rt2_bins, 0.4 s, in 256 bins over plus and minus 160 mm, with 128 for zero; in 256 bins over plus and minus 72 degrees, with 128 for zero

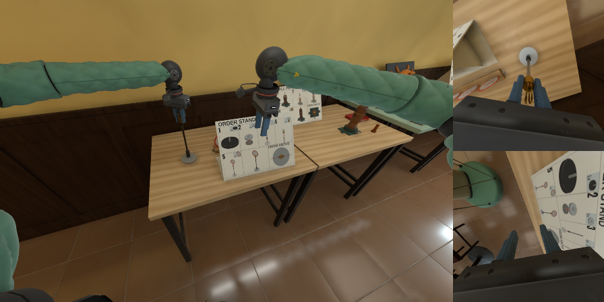R 640 -68 322, -1 0 -100, 95 30 -1, 46. L 786 298 262, 0 0 -100, 21 98 0, 21. Camera 148 10 617, 76 8 -64, 10 -100 0

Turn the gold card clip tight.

0 128 128 128 128 128 128 149 128 128 128 128 128 95 156
